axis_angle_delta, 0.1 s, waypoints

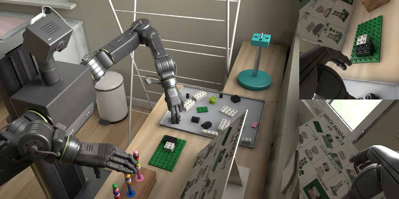R 471 -280 286, 31 14 -94, 85 40 34, 81, tips 13 -10 103, 18 89 104, 3 90 105, -11 90 102, -24 88 86. L 445 187 70, 4 2 -100, -64 77 -1, 67, tips 12 0 104, 20 -79 105, 6 -79 105, -8 -34 55, -18 -33 50. Base. Camera 771 -652 854, -36 70 -61, 91 40 -8

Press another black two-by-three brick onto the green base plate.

right position: 0.0 0.0 0.0; rotation: -0.24 0.54 -0.81 0.7
left position: -0.7 3.4 -1.4; rotation: -0.06 0.14 -0.99 14.5; gripper: 6.7; thumb: 0.0 0.0 0.0; index: 0.0 -0.1 0.0; middle: -0.1 -0.1 0.0; ring: 0.0 0.0 0.0; little: 0.0 0.0 0.0
base: 0.1 0.0 0.0
